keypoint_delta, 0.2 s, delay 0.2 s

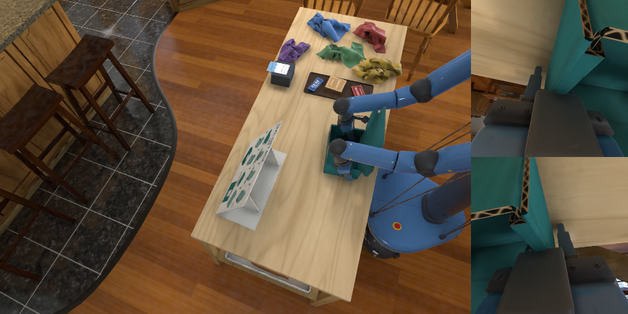R 499 1273 827, 42 90 -10, 25 -2 97, 30. L 445 1273 603, 42 90 -13, 27 2 96, 30. Base. Camera 1296, -6 87 49, 100 7 0

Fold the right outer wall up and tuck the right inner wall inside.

R495522500521491498519490499 L496521504518491492517490492 B501500500
